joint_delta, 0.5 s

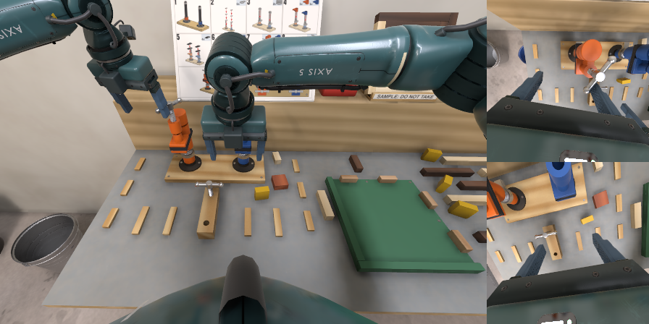R joints 105 13 -96 97 -88 85 85, 447 15 201, 21 -1 -98, -2 -100 0, 91. L joints 106 45 -93 87 -84 88 29, 546 232 257, 20 -6 -98, -24 -97 1, 92. Torso joints 369. Base. Head 0 44. Camera 111 0 501, 72 0 -69, 0 -100 0

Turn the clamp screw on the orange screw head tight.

R500500500499500500499500 L478404503323493497419499 B500500500
